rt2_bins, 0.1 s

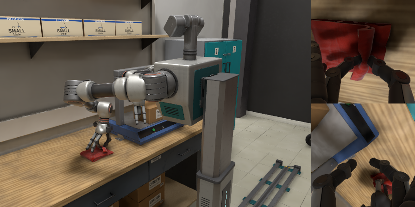R 427 -61 207, 20 -16 -97, -75 61 -26, 22, tips 0 -21 145, 23 102 129, 0 19 147, -23 101 131. L 535 142 44, 3 15 -99, -19 -97 -15, 3, tips 0 15 144, 23 -84 143, 0 -6 146, -23 -77 145. Base. Camera -530 1085 706, 56 -78 -27, -81 -58 0

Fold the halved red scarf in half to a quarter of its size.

0 128 128 128 128 128 128 211 128 128 128 128 128 128 128 128 128 128 128 128 128 128 127 128 128 128 255 128 128 128 128 128 128 128 128 128 128 128 128 128 128 128
